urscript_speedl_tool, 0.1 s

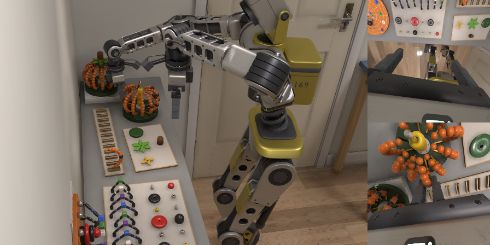R -202 1059 1604, 13 99 3, 19 0 -98, 14. L 13 752 1106, 0 100 0, -2 0 100, 110. Base. Camera 1160, 3 60 80, 100 -5 0

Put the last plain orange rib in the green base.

speedl(in_tool([-0.003, 0.009, 0.030, -0.08, 0.02, -0.02]), a=5) # right
rq_move(254) # right
speedl(in_tool([0.000, 0.000, 0.000, 0.00, 0.00, 0.00]), a=5) # left
rq_move(0) # left
set_base([0.000, 0.000, 0.00])
